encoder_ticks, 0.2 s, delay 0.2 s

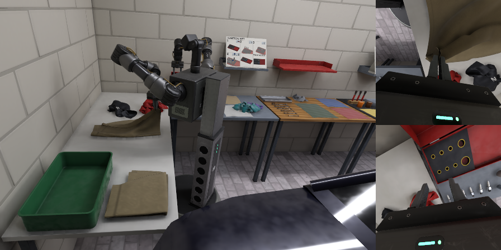R joints 144 53 -141 101 -83 18 10, 476 -514 1083, 7 -16 -99, -91 -42 0, 50. L joints 118 6 -105 140 -57 0 152, 325 42 973, 6 -16 -99, 94 33 0, 5. Torso joints 705. Base. Camera -553 1274 1626, 39 -80 -46, -88 -47 7
3692,2653,445,3200,1100,2257,2165,50,3390,2116,850,3639,1403,2053,3780,5,705,0,0,2048

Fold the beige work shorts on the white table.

3692,2654,445,3200,1100,2257,2165,50,3390,2114,849,3632,1402,2058,3778,5,705,0,0,2048
